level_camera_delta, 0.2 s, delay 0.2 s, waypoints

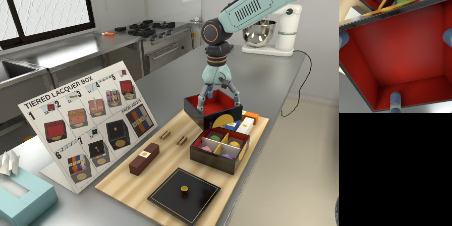R 146 403 749, 3 100 1, -92 3 39, 131, tips 0 -73 148, 64 37 148, -64 37 148. Base. Camera 553, -2 50 87, 100 4 0

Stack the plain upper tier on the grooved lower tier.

R514497417497443497511t500487495i514510493m484511493 B500500500
